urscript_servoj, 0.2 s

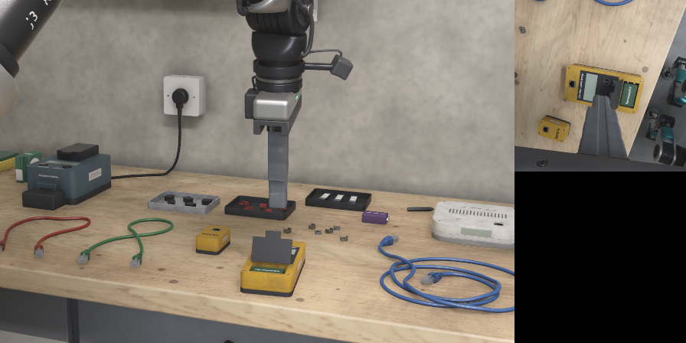R joints -66 36 11 80 -4 57 70, 174 588 1024, -2 15 -99, 12 -98 -15, 0. Torso joints 207. Camera 454 -417 1321, -29 93 -24, 95 30 2
servoj([-1.1587, 0.6273, 0.1956, 1.3897, -0.0657, 0.9984, 1.2238])
rq_move(255)
set_torso([0.207])

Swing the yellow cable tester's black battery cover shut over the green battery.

servoj([-1.1718, 0.6486, 0.1894, 1.3905, -0.0736, 0.9741, 1.2389])
